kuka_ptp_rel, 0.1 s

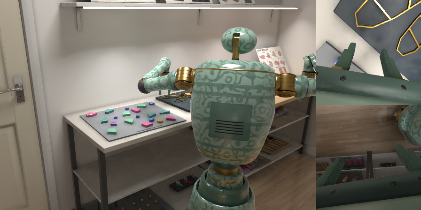R joints 73 84 -43 123 -133 133 109, 399 -401 152, 0 0 -100, -87 49 0, 110. L joints 62 60 -32 90 123 -139 64, 524 453 70, 1 0 -100, -9 -100 0, 52. Torso joints 212. Base. Camera -1323 6 638, 91 24 -32, 26 -97 0

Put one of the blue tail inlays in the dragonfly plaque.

R: PTP_REL {A1 0.03, A2 -0.06, A3 -0.03, A4 -0.05, A5 -0.07, A6 0.07, A7 -0.05}
L: PTP_REL {A1 -5.51, A2 2.81, A3 4.74, A4 1.71, A5 0.07, A6 1.29, A7 -8.95}
